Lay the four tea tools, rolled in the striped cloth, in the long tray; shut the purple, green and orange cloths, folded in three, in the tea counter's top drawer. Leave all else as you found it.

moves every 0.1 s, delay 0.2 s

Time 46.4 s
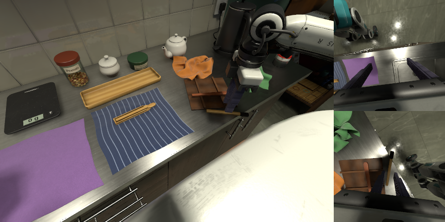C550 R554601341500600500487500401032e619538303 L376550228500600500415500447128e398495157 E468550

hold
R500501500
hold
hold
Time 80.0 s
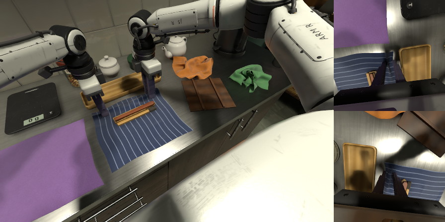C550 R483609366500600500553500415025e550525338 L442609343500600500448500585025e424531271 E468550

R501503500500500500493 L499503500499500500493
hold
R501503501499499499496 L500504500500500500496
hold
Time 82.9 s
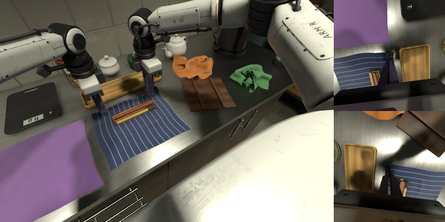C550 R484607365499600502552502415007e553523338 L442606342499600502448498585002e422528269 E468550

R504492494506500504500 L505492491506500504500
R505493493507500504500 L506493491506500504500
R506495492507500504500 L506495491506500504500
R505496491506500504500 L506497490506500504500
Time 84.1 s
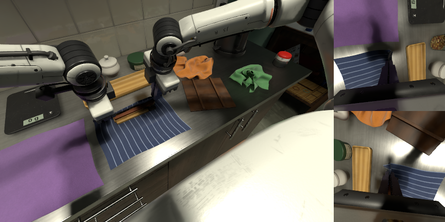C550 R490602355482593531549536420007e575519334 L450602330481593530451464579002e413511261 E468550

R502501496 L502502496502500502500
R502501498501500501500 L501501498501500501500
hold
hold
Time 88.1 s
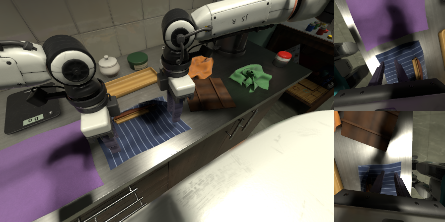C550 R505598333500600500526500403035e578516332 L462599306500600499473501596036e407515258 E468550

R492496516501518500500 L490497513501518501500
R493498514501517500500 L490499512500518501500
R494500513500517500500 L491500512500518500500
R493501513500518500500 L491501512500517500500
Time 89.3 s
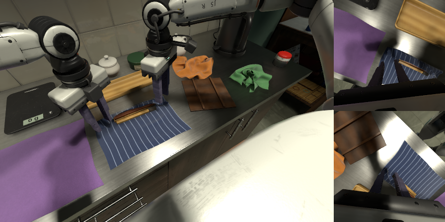C550 R495597351501600500447500415035e566514335 L449598323500600499552500585036e408521261 E468550

R493501513501518501500e492496500 L491502513500518500500
R493500513501517501500 L492501513501517500500
R494501513500516500500 L492501511501516500500
R494502511500514500500 L492501509500514500500
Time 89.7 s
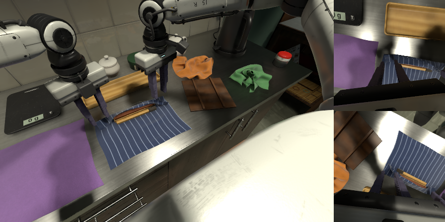C550 R493598357500600500427500432035e562513335 L445599329500600499573500568036e410524263 E468550

R495501508501512500500 L493501508500512501500
R497501505501508500500 L496501506501508501500
R498500503500504500500 L498500504501505500500
R499500502500502500500
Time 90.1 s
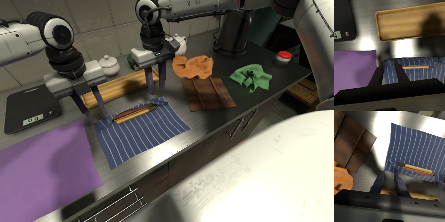C550 R491598361501600500416500446035e559514336 L442600332499600500584501554036e412525264 E468550

hold
hold
hold
R499500500500499500493 L498500498
R498501499500497500500 L497499496
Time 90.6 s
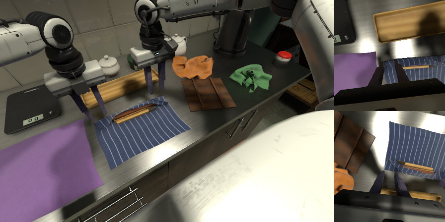C550 R490598361501600500415500448035e559514336 L442600332500600500585500553036e412526264 E468550

R497502498500494500500 L495497493
R496503498500492500500 L493495489e490492493
R493504498500489500493 L490494485
R492504498500486500500 L487493482
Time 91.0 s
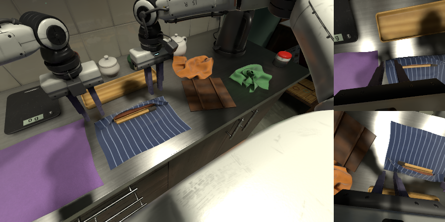C550 R489599360501600500419500441028e558514336 L440598329500600500585500553036e408524261 E468550

R491505497500485500493 L485493479
R490506497500484500500 L485492478
R491505497500484500495 L485491478
R493505497500487500500 L486492479
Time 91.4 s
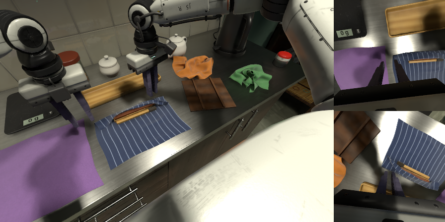C550 R485601359501600500435501424014e554516337 L434595321500600501585500553036e399521254 E468550

R496504496500492500497 L489494481e487493484
R498503496 L492495483
R500502495500500501497 L493495484
R501502494 L493495484
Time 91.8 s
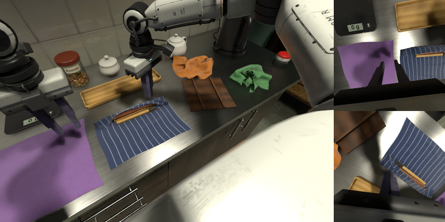C550 R483603358501600500445501416002e552517337 L429592312500600501585500553036e393519246 E468550

R502501494 L493496485
R502501492 L494497487
R503500491 L495498488
R503500491 L495498487
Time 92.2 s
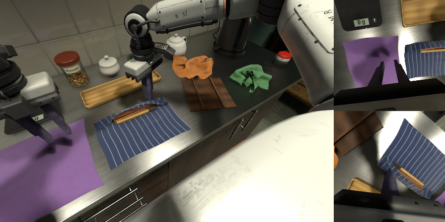C550 R484604355500600500445500417000e554517337 L426591306500600501585500553036e389518240 E468550

R503500491 L495498487
R502500491 L495499488
R498500491 L495499488
R494500491 L496499488
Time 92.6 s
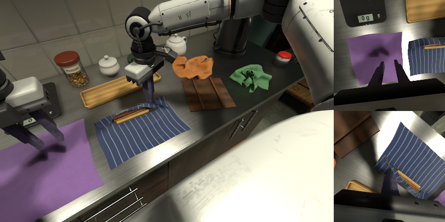C550 R485604351500600500445500417000e556516337 L423590300500600500585500553036e386518235 E468550

R489500491 L496500488e496496490
R487500491e486496499 L497500489
R486500492 L497500489
R486500493 L498500488
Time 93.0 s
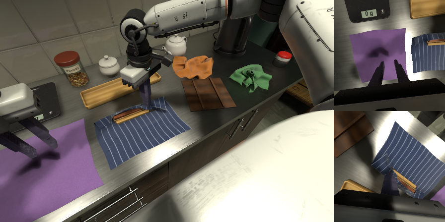C550 R481604347500600500445500417000e552516336 L422590295500600500585500553036e383517231 E468550

R486500492 L497500488
R486500492 L498500489
R487500492 L498500489
R488500493 L498499490
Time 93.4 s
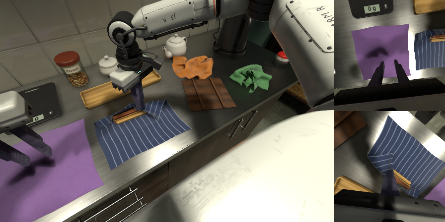C550 R475604344501600500445500417000e546515336 L421590290500600500585500553036e381517226 E468550

R490500494 L498499491
R492500496 L498500493
R495500498
R497500498 L499500498
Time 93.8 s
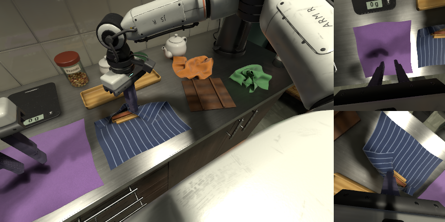C550 R470604341500600500445500417000e542516335 L420590286500600500585500553036e380517223 E468550

hold
L500500499
hold
hold
hold
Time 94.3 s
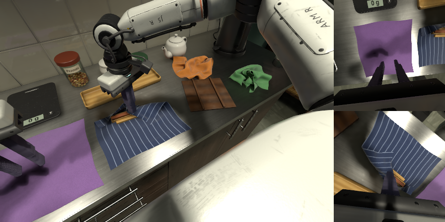C550 R469604341500600500445500417000e541516335 L420590285500600500585500553036e380517222 E468550

R501500501
R503500502
R506500503
R508500504
R511500506
R513500507
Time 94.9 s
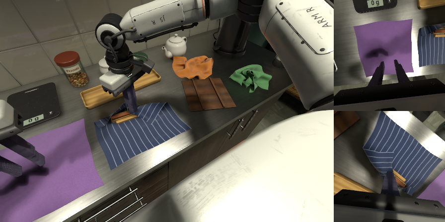C550 R471604341500600500445500417000e543516336 L420590285500600500585500553036e380517222 E468550

R514500507
R514500507
R514500507
R514499507
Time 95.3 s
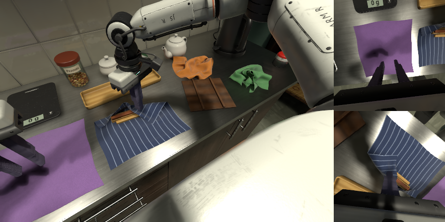C550 R477604344500600500445500417000e549516336 L420590285500600500585500553036e380517222 E468550

R512495506
R508490504
R504487502
R502487501
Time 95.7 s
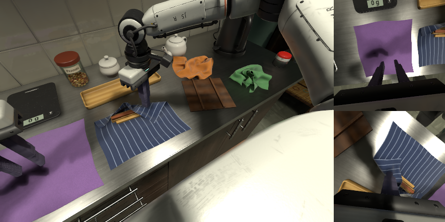C550 R482602347500600500445500417000e554515336 L420590285500600500585500553036e380517222 E468550

R501491501
R501495501
hold
R500499500
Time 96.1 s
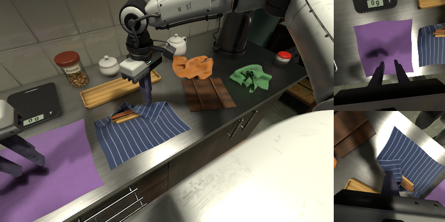C550 R483598348500600500445500417000e555514336 L420590285500600500585500553036e380517222 E468550

hold
hold
R500500499 L504501501
R501501498 L510503502
R502501496500501500500 L519505503
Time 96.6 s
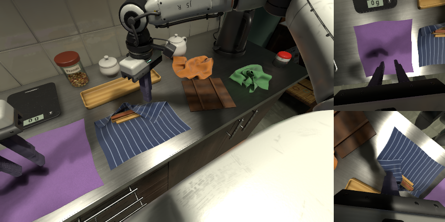C550 R483597348500600500445500417000e556513336 L420590286500600500585500553036e380517222 E468550

R504501494500502500500e502495498 L527507504
R504502493500502500500 L535509506
R504503491500502500500 L541511507e516498531
R505503491500503500500 L543512507e519497533
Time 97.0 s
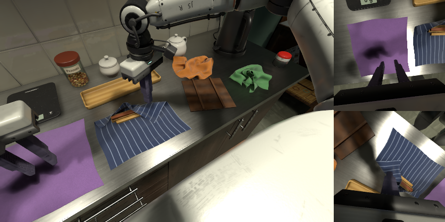C550 R484597346500600500443500418000e557512335 L429592287500600500585500553036e383517231 E468550

R505502491500503500500 L543511506e520501532
R505502490499502500500 L544511506e522504532
R505504490499502500500 L543512507e524504531
R504506491500502500500 L537513507e523504527
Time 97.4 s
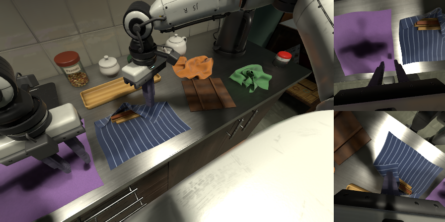C550 R486599342500600500440500420000e559512335 L448597290499600500585501553036e392518245 E468550

R504508492500502500500 L530515505e520506522
R503513492 L519516504
R502516494 L510516502
R501514496 L504513501
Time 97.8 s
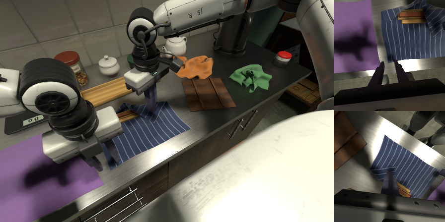C550 R488602338500600500438500422000e560513335 L463603292499600500585501553036e401520255 E468550

R500510498 L502510500
R500508499 L500507501
R500507500 L500505501
R500505501 L500503500
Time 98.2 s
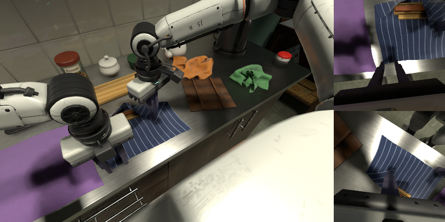C550 R489607336500600500438500422000e559515336 L465609293500600500585500553036e402523257 E468550

hold
hold
R500501500
hold
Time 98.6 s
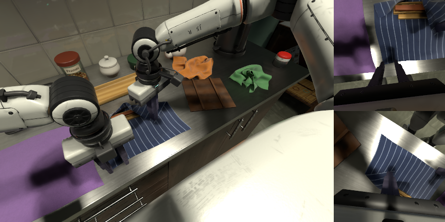C550 R489609336500600500438500422000e559515336 L465609293500600500585500553035e402523257 E468550

R501501501500499499500
R502501502500497499500
R504501503500494500500
R506501505500491500500
